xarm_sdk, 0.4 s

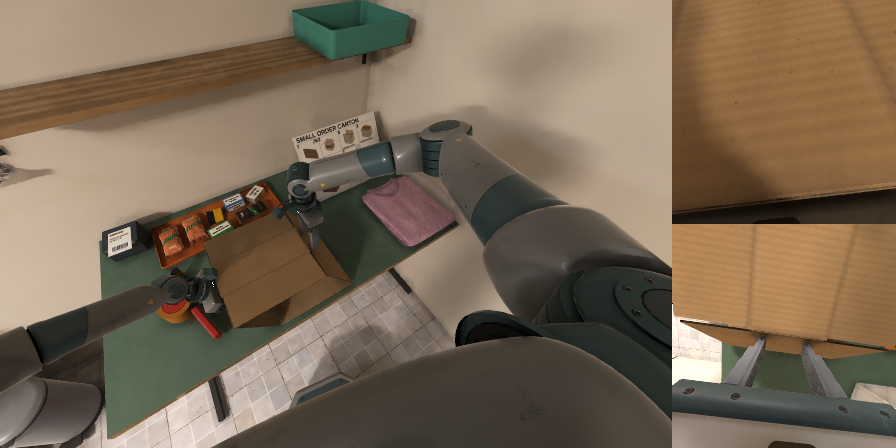R 595 -123 966, 0 -1 -100, 98 18 0, 60. L 551 119 839, 11 -60 -79, -98 -18 0, 60. Base. Head -22 52. Camera 127 -27 1646, 57 -23 -79, -37 -93 0
right.set_servo_cartesian([594.8, -123.2, 966.4, 179.8, 0.4, 100.4])
right.set_gripper_position(396)
left.set_servo_cartesian([551.4, 119.0, 838.7, -179.9, -37.9, -80.0])
left.set_gripper_position(396)
base.move(0.0, 0.0, 0.0)
head.move(-22.0, 51.9)

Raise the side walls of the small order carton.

right.set_servo_cartesian([606.8, -194.8, 991.6, 179.9, 0.4, 100.5])
left.set_servo_cartesian([553.7, 113.2, 861.5, -179.9, -19.9, -80.1])
base.move(-0.2, -0.1, 0.0)
